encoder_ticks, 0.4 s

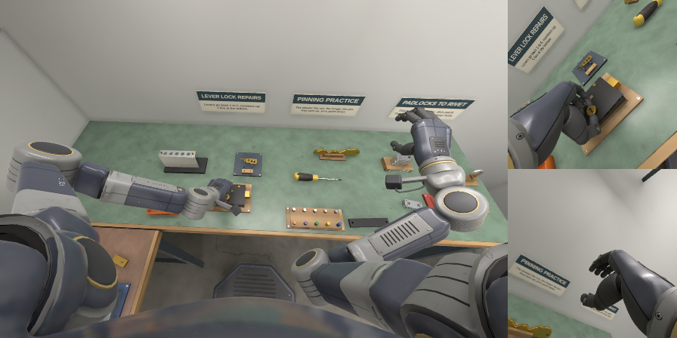R joints -38 17 89 123 50 -66 -53, 479 -358 354, 77 -4 -64, 64 -3 77, 50, tips 15 14 124, 21 79 126, 4 79 125, -12 80 122, -28 82 109. L joints 44 69 -139 104 2 -49 100, 397 126 41, 0 0 -100, -97 25 0, 8, tips 17 -32 106, 18 -64 108, 6 -45 63, -10 -43 56, -22 -42 51. Torso joints 773. Base. Head 3 58. Camera 103 4 739, 53 3 -85, 5 -100 0
1618,2243,3063,3452,2614,1297,1444,50,15,14,124,21,79,126,4,79,125,-12,80,122,-28,82,109,2545,2832,462,3228,2066,1487,3190,8,17,-32,106,18,-64,108,6,-45,63,-10,-43,56,-22,-42,51,773,0,0,2048,2084,2708

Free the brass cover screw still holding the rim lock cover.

1622,2244,3060,3453,2613,1295,1445,50,15,14,124,21,80,126,4,79,125,-12,80,122,-27,82,109,2545,2825,456,3221,2053,1489,3199,0,18,-40,103,20,-53,103,6,-45,62,-10,-42,56,-22,-42,51,772,0,0,2048,2084,2708
